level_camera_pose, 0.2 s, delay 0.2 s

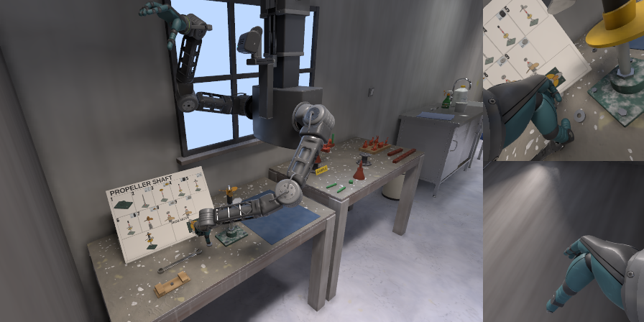R -259 -85 925, -31 58 -76, -33 -81 -48, 96, tips 15 -12 123, 21 106 124, 4 106 125, -13 107 122. L -201 813 1027, -3 100 6, 47 6 -88, 25, tips 16 -19 106, 17 -75 108, 6 -43 74, -10 -40 66. Base. Camera 851, -1 37 93, 100 3 0
R435479481469558424467419452096t500500500i500500500m500500500r500500500 L450703507497600506547506412025t500500500i500500500m500500500r500500500 B500500500

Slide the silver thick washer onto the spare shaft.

L449704507497600506546506411025m500500499
